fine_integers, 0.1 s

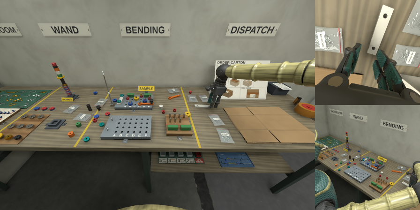R 856 -295 829, 1 1 -100, 100 3 1, 42. Base. Head 7 37. Camera 137 10 1322, 79 10 -60, 12 -99 0
85633,-29455,82882,21890,22508,154,4189,0,0,0,1213,6443

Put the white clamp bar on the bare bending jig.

85847,-28583,83129,21898,22492,159,4190,0,0,0,1213,6443
